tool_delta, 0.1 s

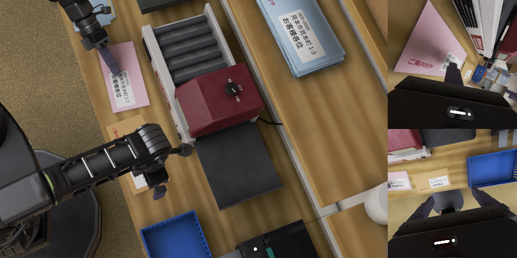R 14 1235 296, 0 100 0, 42 0 -91, 110. L -96 1468 686, 50 60 -62, 38 -80 -46, 0. Camera 2302, 10 94 32, 99 -10 0

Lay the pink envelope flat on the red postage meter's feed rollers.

R500500500500500500500 L501498502500500500501
